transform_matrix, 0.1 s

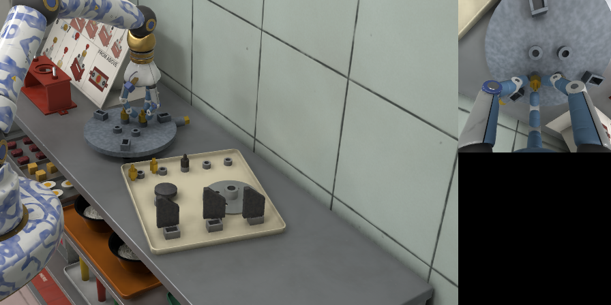R 602 186 77, 0 0 -100, -2 100 0, 27, tips 0 -21 147, 18 11 146, -19 11 146. Base. Camera -469 -1195 1040, 60 60 -53, 72 -69 4
matrix: -1.000 -0.022 -0.002 0.602 -0.022 1.000 0.003 0.186 0.002 0.003 -1.000 0.077; gripper: 0.027; thumb: 0.000 -0.021 0.147; index: 0.018 0.011 0.146; middle: -0.019 0.011 0.146
base: 0.000 0.000 0.000

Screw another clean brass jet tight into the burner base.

matrix: -0.941 -0.338 -0.003 0.602 -0.338 0.941 0.002 0.186 0.002 0.003 -1.000 0.074; gripper: 0.020; thumb: 0.000 -0.016 0.147; index: 0.014 0.009 0.147; middle: -0.016 0.009 0.147
